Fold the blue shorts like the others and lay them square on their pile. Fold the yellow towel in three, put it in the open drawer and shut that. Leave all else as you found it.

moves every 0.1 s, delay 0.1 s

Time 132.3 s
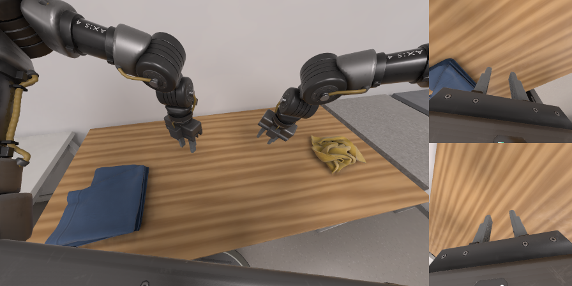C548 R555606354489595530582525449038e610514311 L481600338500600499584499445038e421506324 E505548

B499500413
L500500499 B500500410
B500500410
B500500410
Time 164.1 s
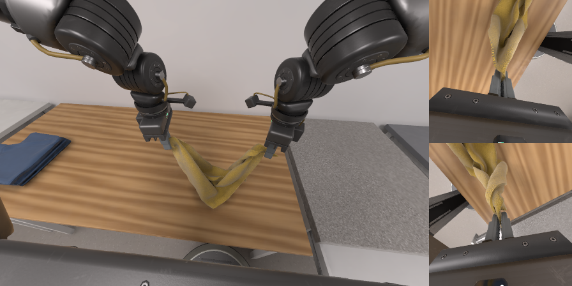C548 R544583317500600500542500591006e601494300 L469583326501600500502500400003e411492313 E505548

R492480501500491500500 L492480504500504501500
R493482501500492500500 L493482504500503500500
R494484501500492500500 L494484504500503500500
R496489501 L496489503
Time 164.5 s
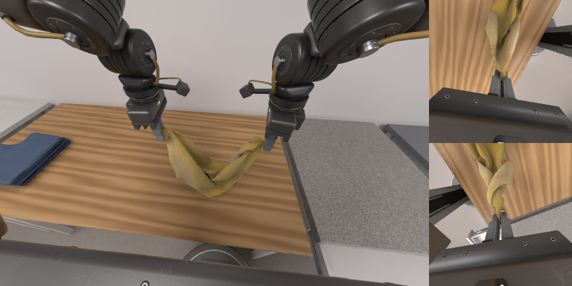C548 R541575318500600500531500595006e599489297 L466575327500600500497500400003e408489309 E505548

hold
L500499500500501500500
hold
hold
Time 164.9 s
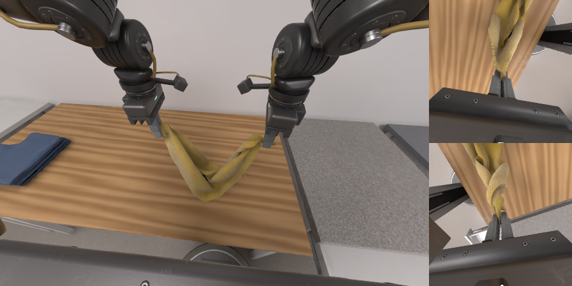C548 R540573318500600500528500596006e598488296 L465573328500600500495500400003e407488307 E505548

L500500500
hold
hold
hold
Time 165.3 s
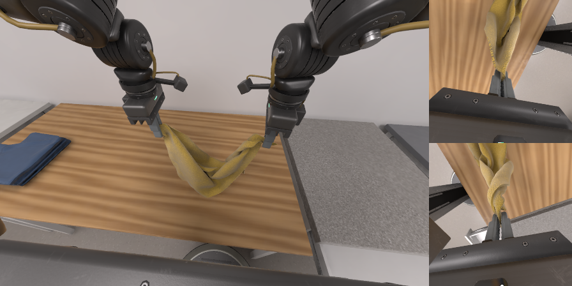C548 R540573318500600500528500596006e598488296 L466573328500600500495500400003e407488307 E505548

hold
hold
hold
hold
